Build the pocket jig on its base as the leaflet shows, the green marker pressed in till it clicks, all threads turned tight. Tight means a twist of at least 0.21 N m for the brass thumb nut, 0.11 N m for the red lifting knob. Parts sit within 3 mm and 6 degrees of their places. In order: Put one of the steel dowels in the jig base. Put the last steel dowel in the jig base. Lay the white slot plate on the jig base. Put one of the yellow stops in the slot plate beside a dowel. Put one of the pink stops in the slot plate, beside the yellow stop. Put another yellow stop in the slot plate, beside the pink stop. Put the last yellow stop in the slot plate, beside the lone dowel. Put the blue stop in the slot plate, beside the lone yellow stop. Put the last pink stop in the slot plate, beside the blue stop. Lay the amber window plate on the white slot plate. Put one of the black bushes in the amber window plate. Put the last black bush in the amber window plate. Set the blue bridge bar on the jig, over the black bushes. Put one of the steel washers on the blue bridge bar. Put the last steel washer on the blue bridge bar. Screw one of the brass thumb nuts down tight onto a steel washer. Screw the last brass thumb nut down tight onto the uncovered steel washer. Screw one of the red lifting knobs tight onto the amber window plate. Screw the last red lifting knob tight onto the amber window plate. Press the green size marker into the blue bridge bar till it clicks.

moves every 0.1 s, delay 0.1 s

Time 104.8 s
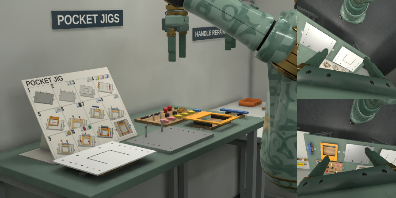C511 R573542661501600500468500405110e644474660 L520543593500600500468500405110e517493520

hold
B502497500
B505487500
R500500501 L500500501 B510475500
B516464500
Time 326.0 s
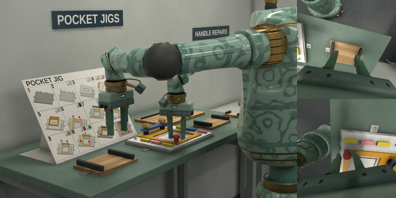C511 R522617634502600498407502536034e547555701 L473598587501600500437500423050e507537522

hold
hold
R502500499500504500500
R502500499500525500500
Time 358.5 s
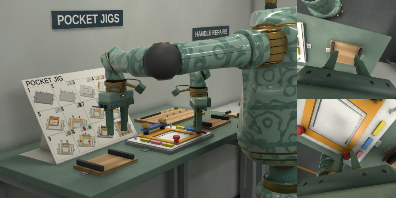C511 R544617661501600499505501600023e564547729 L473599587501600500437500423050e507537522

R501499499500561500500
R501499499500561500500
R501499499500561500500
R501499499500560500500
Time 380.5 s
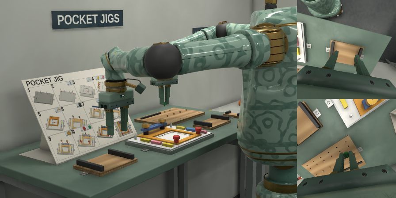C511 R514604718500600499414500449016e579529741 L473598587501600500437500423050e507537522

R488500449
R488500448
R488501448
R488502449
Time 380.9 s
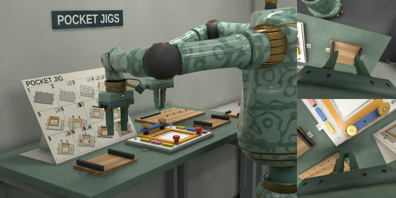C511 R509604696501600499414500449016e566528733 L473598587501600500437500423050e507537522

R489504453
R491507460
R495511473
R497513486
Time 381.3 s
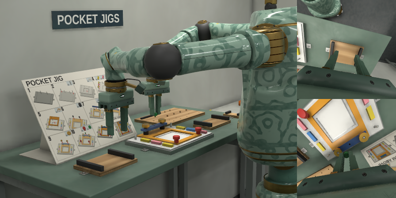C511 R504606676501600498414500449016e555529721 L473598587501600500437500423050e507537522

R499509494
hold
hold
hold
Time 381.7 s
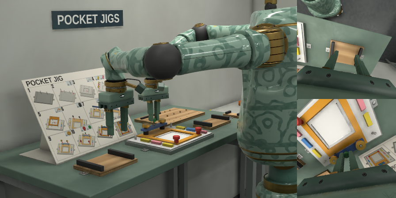C511 R503610672501600498414500449016e552531718 L473598587501600500437500423050e507537522

R501503501
R501507502
R500507501
R500505500
R501505499
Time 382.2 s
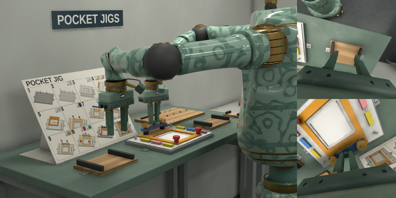C511 R503612672501600498414500449016e552532719 L473598587501600500437500423050e507537522

R501506500
R500507500
R500507500
R501511501
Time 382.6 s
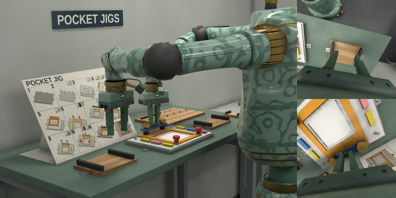C511 R503614672501600498414500449016e552534718 L473598587500600500437500423050e507537522

R501514501
R501514501
hold
R500510501
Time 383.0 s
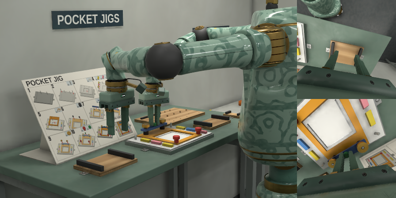C511 R503614672500600498414499449016e552534718 L473598586500600500437500423050e507537522

R500506501
hold
R500505501
hold
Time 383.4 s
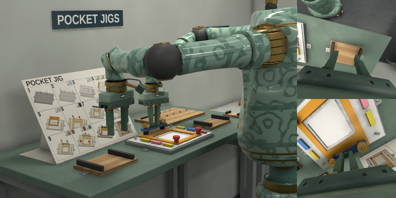C511 R503614672501600498414500449016e552534718 L473598587500600500437500423050e507537522

hold
R500502501
R500499501
R500498501
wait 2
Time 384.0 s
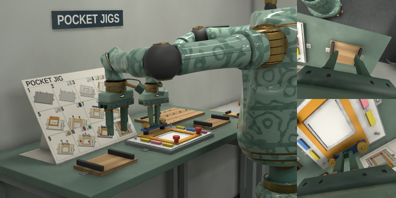C511 R503614672501600498414500449016e552534718 L473599587501600500437500423050e507537522

R500499501500500500524
hold
hold
R501498500
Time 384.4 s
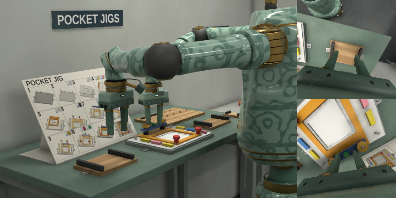C511 R503614672501600498414500449040e552534718 L473598587500600500437500423050e507537522

R501490500
R502480500
R509472500
R518469501
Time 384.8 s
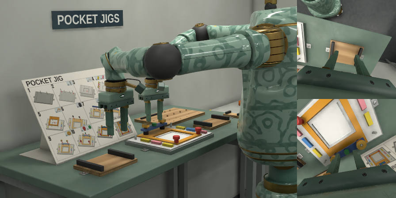C511 R504608672501600498414500449040e553531719 L473598587501600500437500423050e507537522

R526467502
R530467503
R530470504
R528475503
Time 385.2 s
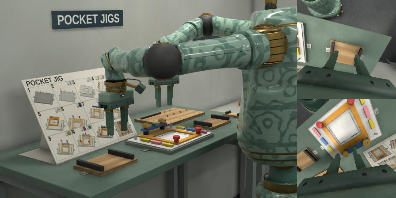C511 R515594673500600498414499449040e559521725 L473598587501600500437500423050e507537522

R524484502
R518492502
R510498501
hold
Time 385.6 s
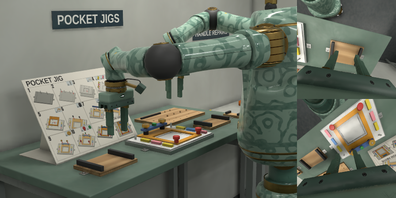C511 R523588674501600498414500449040e565515730 L473598587501600500437500423050e507537522

R501500500
hold
hold
hold
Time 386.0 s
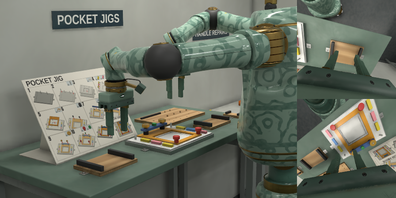C511 R524588674501600498414500449040e566515730 L473598587501600500437500423050e507537522

hold
hold
hold
hold
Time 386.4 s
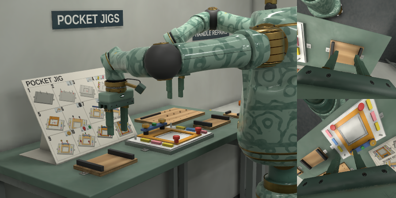C511 R524588674501600498414500449040e566515730 L473598587501600500437500423050e507537522

done
